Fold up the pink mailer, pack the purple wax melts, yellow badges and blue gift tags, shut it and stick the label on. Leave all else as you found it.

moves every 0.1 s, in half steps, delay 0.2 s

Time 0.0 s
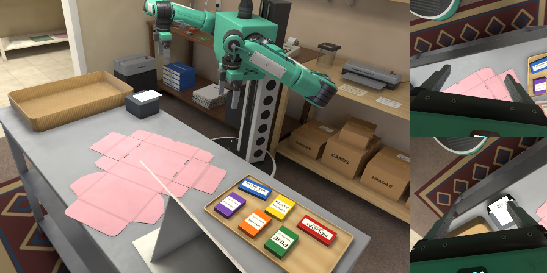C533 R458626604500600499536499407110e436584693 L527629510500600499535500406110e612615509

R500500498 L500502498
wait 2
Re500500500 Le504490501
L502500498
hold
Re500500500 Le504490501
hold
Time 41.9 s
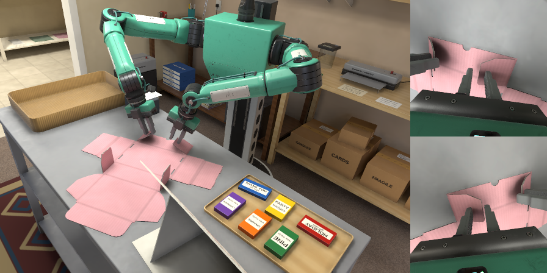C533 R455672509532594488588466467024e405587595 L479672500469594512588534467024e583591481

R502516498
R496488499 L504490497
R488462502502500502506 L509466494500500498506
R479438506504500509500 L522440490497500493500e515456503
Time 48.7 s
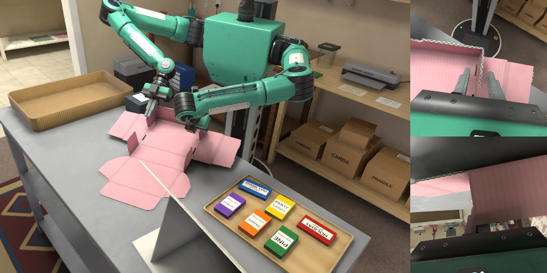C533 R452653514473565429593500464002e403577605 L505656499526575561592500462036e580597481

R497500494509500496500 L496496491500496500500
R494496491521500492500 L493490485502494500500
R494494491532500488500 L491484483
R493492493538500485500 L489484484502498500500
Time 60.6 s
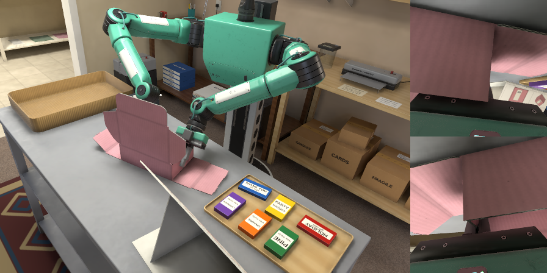C533 R438672487473582449588500453006e412584585 L488671462467571438588501453002e584586481

R499526494
R497524496
R497520496
hold
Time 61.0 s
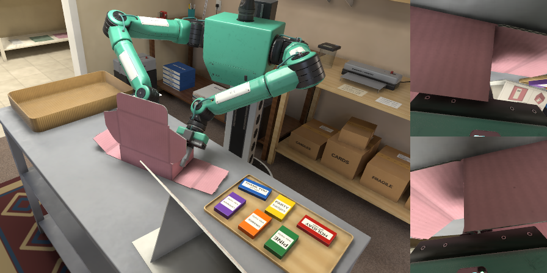C533 R438675486473582450588500452007e412586584 L488671461466569436589500454002e584586481

hold
R495514495
R496510499498500502521
R499500504
R507480517 L500504498507500497500
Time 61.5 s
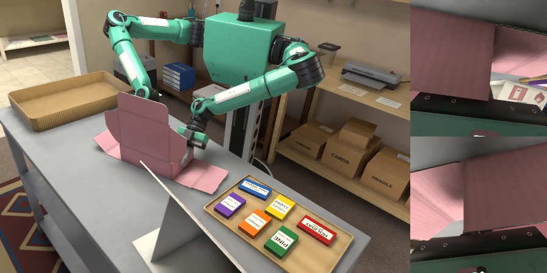C533 R438676486473582450588500453011e412586584 L488671461466569436589500454002e584586481

R516452532
R521432539
R524430542500500500500 L500502500
R506436542501500496494e488454547
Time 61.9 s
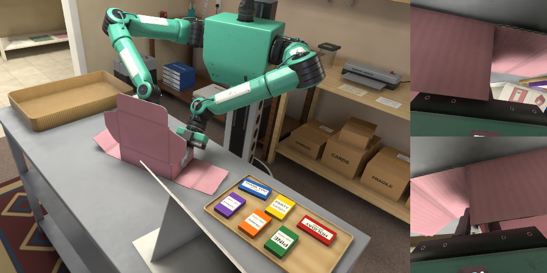C533 R440671490473582450588500453028e411583587 L488672461467571438589500453002e584585481

R473440540502498491500
R442456537503496483494 L500502498498500500500
R422476531505494471500
R415492522505494462494
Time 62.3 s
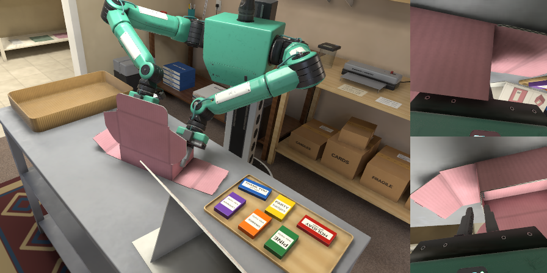C533 R440656500475583450588498453022e407573598 L488672461467571438589500454002e584586482

R412500516503494461500
R411506515503492463500 L500500498
R413508514503492463500 L500494498
R421522513505492462491 L500484498
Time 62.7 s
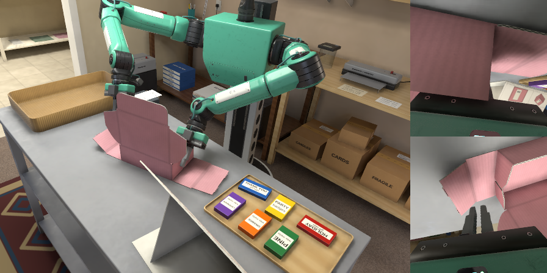C533 R420652506502587452587474457009e397582621 L488671461467571437589500454002e584586482

R435546510505492462500 L500476498
R462568501503494463500 L500470498e505472505
R489582494504494465500 L502468498
R507578493502494475500e503550475 L500472498
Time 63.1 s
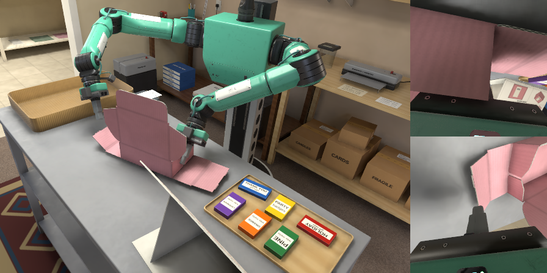C533 R404659509529585455578452460000e395596623 L488667462467571437589500454002e585582482

R511562494500498490500 L501480496
R509538494 L502488498
R504518497
hold
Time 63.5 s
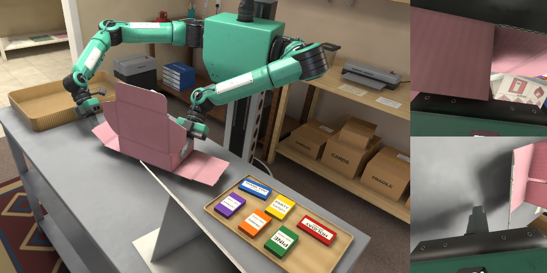C533 R404674508543580457571441462000e395604619 L488661461467571437589500454002e586579483

R500504498
hold
R509502492499500494500 L500502498
R521502482493498485500e502552502
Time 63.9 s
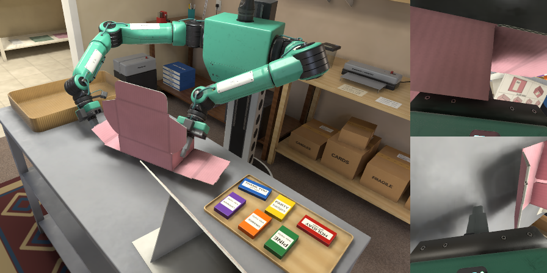C533 R405675508543580457571441462000e395605619 L488661461467571437589500454002e586579483

R532502476490498481500e503568506
R540502474491500485500e504542499
R549494470494500491500e504514491 L500504498
R551490470497500494500 L502510498500500502500
